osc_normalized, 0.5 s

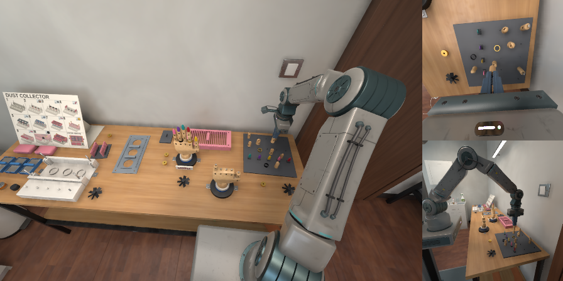R 614 -96 166, 1 1 -100, 100 0 1, 3. Base. Camera 2 158 785, 66 7 -75, 10 -99 0

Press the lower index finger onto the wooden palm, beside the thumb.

[-0.489, 0.459, 0.210, -0.003, -0.010, 0.014, 1.00, 0.000, 0.000, 0.000]
